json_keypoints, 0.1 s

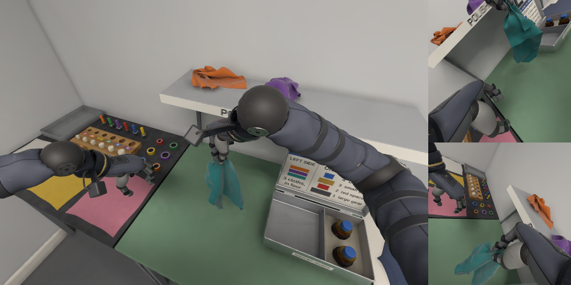R 455 -12 373, 0 0 -100, 90 43 0, 1, tips 15 34 126, 23 49 125, 8 51 127, -11 43 56, -22 42 51. L 455 224 243, 0 -1 -100, -71 70 -1, 46, tips 15 -16 124, 23 -77 126, 6 -78 125, -10 -40 66, -22 -40 59. Head 0 43. Camera 133 0 722, 73 0 -68, 0 -100 0
{"right": {"points": [454.4, -11.9, 493.3, 445.7, -16.9, 373.3, 464.3, -8.0, 373.3], "thumb": [15.5, 34.5, 125.6], "index": [22.7, 49.5, 125.5], "middle": [7.6, 50.7, 126.6], "ring": [-10.5, 43.1, 55.8], "little": [-22.1, 41.7, 50.8]}, "left": {"points": [455.1, 224.4, 362.5, 431.8, 247.0, 242.3, 478.9, 200.6, 242.7], "thumb": [14.8, -16.2, 124.3], "index": [23.3, -77.0, 125.5], "middle": [6.1, -77.6, 125.0], "ring": [-9.6, -40.0, 65.8], "little": [-21.6, -39.5, 59.4]}, "head": [0.000, 0.750]}

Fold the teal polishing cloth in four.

{"right": {"points": [436.8, 4.1, 474.2, 428.1, -0.6, 354.2, 446.2, 8.0, 354.2], "thumb": [18.7, 68.3, 110.7], "index": [19.3, 33.7, 118.9], "middle": [4.0, 34.1, 116.8], "ring": [-10.7, 43.4, 55.6], "little": [-21.5, 41.3, 51.5]}, "left": {"points": [455.1, 224.3, 362.2, 431.8, 246.8, 242.0, 478.8, 200.5, 242.4], "thumb": [14.8, -15.8, 124.3], "index": [23.2, -77.1, 125.5], "middle": [5.9, -77.3, 125.0], "ring": [-9.7, -39.9, 65.3], "little": [-21.3, -39.5, 58.8]}}
